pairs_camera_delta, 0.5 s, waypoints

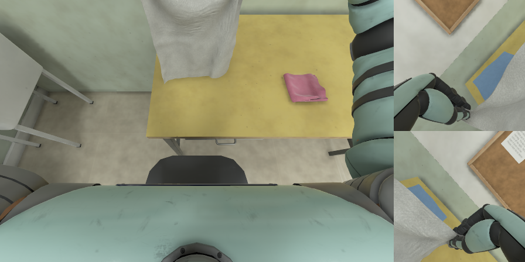R 116 -348 297, 0 24 97, 1 -97 24, 0, tips 12 38 104, 19 41 105, 3 40 107. L -128 -350 298, 0 24 97, -1 97 -24, 0, tips 11 -34 105, 18 -41 105, 3 -39 106. Base. Head 0 63. Camera 1324, 0 -32 -95

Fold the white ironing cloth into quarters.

R: position x=+0 y=+0 z=+0 rotation rx=+0.1 ry=-0.1 rz=-0.1 thumb thumb_x=+5 thumb_y=+31 thumb_z=-19 index index_x=-5 index_y=-24 index_z=-15 middle middle_x=+2 middle_y=-14 middle_z=-9 | L: position x=+0 y=-1 z=+0 thumb thumb_x=+7 thumb_y=-35 thumb_z=-21 index index_x=-3 index_y=+23 index_z=-14 middle middle_x=+2 middle_y=+12 middle_z=-8 | base forward=+0 left=+1 turn_left=+0.0 | head pan=+0.0 tilt=-0.1
